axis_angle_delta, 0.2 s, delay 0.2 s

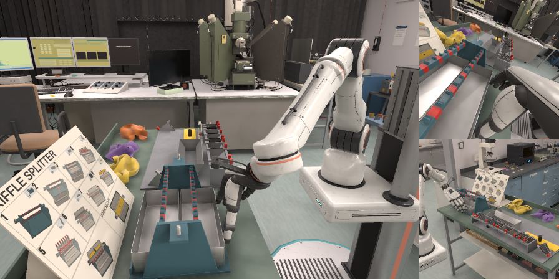R 546 304 55, 26 -1 -97, 1 -100 1, 136, tips 21 -14 175, 30 147 177, 6 147 178, -18 147 173, -40 146 147. Base. Camera 610 928 509, -3 -94 -35, -100 3 1

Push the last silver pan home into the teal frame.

position: 0.8 0.0 0.0; rotation: 0.82 -0.52 0.22 0.5; gripper: 13.5; thumb: 0.2 0.4 0.1; index: 0.0 -0.1 0.0; middle: 0.0 0.0 0.0; little: 0.0 0.0 0.0
base: 0.0 0.0 0.0
